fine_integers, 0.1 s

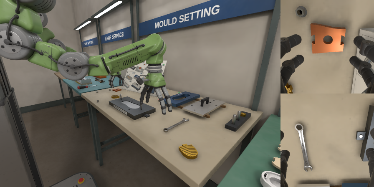R 445 -353 99, 0 0 -100, 0 100 0, 126, tips 18 -74 147, 18 74 147, -18 74 147, -18 -74 147. L 604 329 54, -1 0 -100, 99 10 0, 79, tips 18 48 147, 18 -47 147, -18 -47 147, -18 47 147. Base. Camera 60 -765 325, 57 77 -29, 80 -60 -3
44467,-35295,9945,4,-31399,13,12610,1842,-7385,14667,1842,7368,14672,-1842,7368,14672,-1842,-7367,14672,60444,32886,5368,-20997,-23300,33,7878,1842,4752,14673,1842,-4726,14672,-1842,-4724,14672,-1842,4688,14668,0,0,0

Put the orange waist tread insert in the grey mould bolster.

44282,-35355,10012,-2,-31405,5,12610,1842,-7381,14669,1842,7362,14674,-1842,7362,14674,-1842,-7362,14675,60289,32811,5425,-21006,-23328,-39,7879,1842,4710,14652,1842,-4713,14669,-1842,-4712,14669,-1842,4721,14668,-17,-16,-2
